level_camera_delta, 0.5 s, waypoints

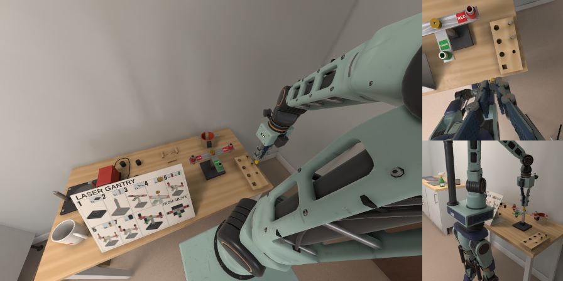R 207 472 376, -5 99 12, 92 0 38, 12. Base. Camera 784, 0 71 70, 100 0 0

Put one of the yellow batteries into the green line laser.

R347546539500502500488 B500500500
